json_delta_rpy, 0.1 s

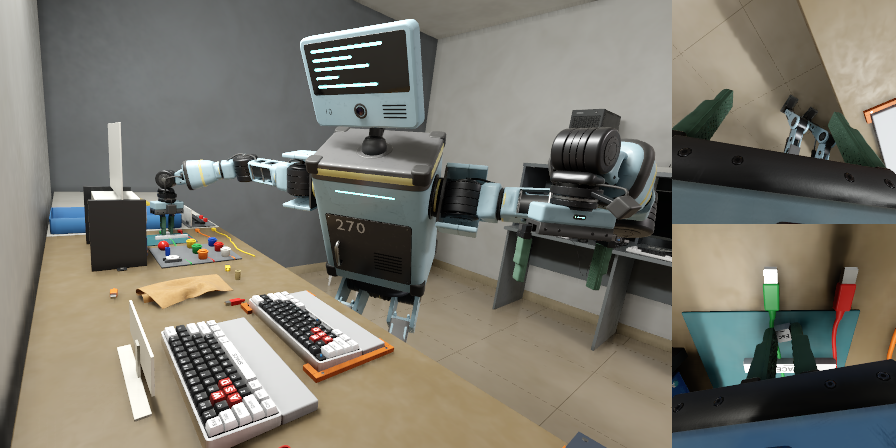R 106 -827 20, 1 0 -100, -97 26 -1, 17. L 401 431 208, 1 0 -100, 34 -94 0, 110. Base. Camera 1053 303 375, -90 -39 -20, -41 91 9

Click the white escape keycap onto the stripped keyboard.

{"right": {"position": {"x": -0.3, "y": -0.1, "z": 7.0}, "grip": 0.12}}
